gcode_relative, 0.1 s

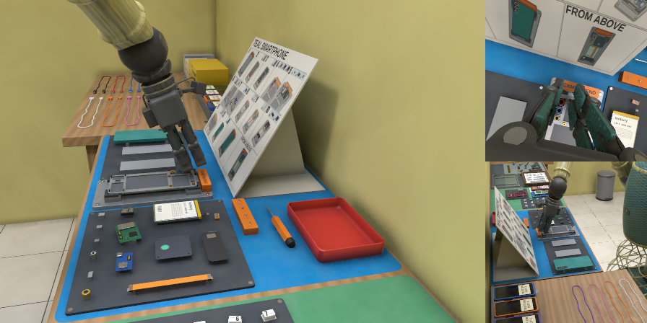R 721 82 53, 34 -2 -94, -8 -100 0, 20. Camera 603 -649 359, 28 88 -39, 96 -29 2

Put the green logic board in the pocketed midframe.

G91 G1 X-11.1 Y-15.1 Z2.5 A0.5 B0.5 C-5.0 S31.4
